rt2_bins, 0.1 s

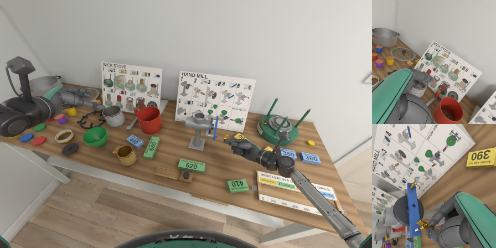R 460 -178 150, 27 96 0, 79 -22 -57, 0, tips 15 40 124, 16 53 125, 6 45 63, -10 43 56, -22 42 51. L 468 302 367, 58 -58 -57, -71 -70 -1, 96, tips 15 12 123, 21 -106 124, 4 -106 125, -13 -107 122, -28 -104 102. Base. Head 0 46. Camera 81 0 648, 70 0 -72, 0 -100 0

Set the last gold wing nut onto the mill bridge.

0 129 131 127 125 129 125 254 128 128 128 128 128 128 128 128 128 128 128 128 128 128 128 128 128 128 128 128 128 0 128 128 128 128 128 128 128 128 128 128 128 128 128 128 128 128 128 128 128 128
